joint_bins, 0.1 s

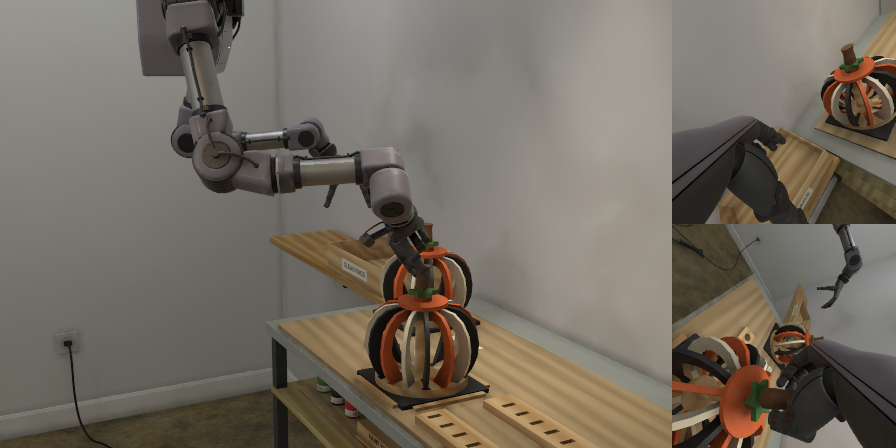R joints 7 29 86 71 -76 -119, 487 -344 249, 53 7 -84, -19 98 -4, 30, tips 15 24 124, 22 69 125, 5 69 125, -12 42 57, -28 40 51. L joints -20 14 117 8 -59 7, 372 324 259, 0 0 -100, -100 0 0, 96, tips 15 12 123, 26 -105 124, 5 -106 125, -16 -106 122, -40 -102 103. Torso joints 789. Base. Camera 280 -1943 697, 2 98 -21, 100 -3 0

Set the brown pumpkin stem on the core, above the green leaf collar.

151 117 101 106 98 118 93 128 128 128 128 128 128 128 128 128 128 127 129 128 127 129 128 128 128 128 128 128 255 128 128 128 128 128 128 128 128 128 128 128 128 128 128 128 128 128 128 128
